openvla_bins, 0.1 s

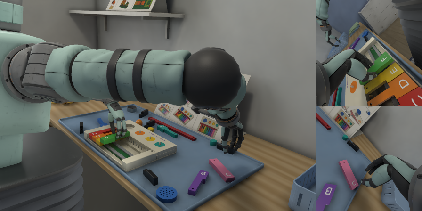R 215 127 804, -4 95 32, 77 -17 62, 24, tips 12 21 105, 17 57 106, 3 57 105. L -153 104 976, -6 96 28, -69 -24 69, 17, tips 12 -24 104, 17 -52 106, 4 -54 105. Base. Camera 474, 4 -95 -32

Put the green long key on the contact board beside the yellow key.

128 128 128 128 128 128 75 128 128 128 128 128 128 128 128 128 128 130 129 128 128 128 6 128 128 128 128 128 128 128 128 128 128 128 128
